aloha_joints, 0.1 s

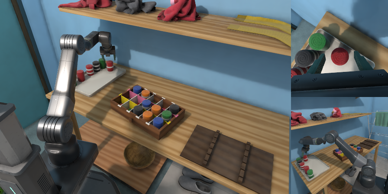R joints -8 58 36 6 61 -14, 845 65 106, 39 14 -91, 35 -94 0, 74. Torso joints 322. Base. Camera -441 -540 768, 78 19 -60, 24 -97 1
[-0.140, 1.016, 0.632, 0.099, 1.070, -0.242, 0.68, 0.322, 0.000, 0.000, 0.000]

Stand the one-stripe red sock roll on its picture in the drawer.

[-0.138, 1.029, 0.660, 0.102, 1.029, -0.248, 0.68, 0.322, 0.000, 0.000, 0.000]
